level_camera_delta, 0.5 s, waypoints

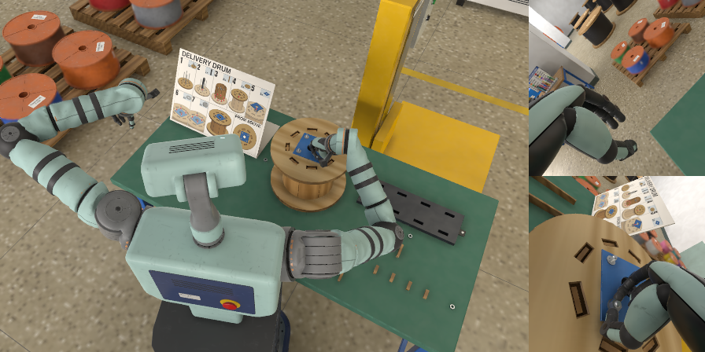R 160 1098 839, -1 100 -1, -52 0 85, 4, tips 13 26 90, 16 48 90, 5 37 52. L -434 941 861, 0 100 0, 83 0 -56, 27, tips 13 -20 104, 18 -59 105, 3 -59 105. Base. Camera 1289, -1 82 57, 100 1 0

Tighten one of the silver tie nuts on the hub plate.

R501500501500469499507t500497500i498508502m500500501 L500500500500500500501t500500500m500501500 B500500500
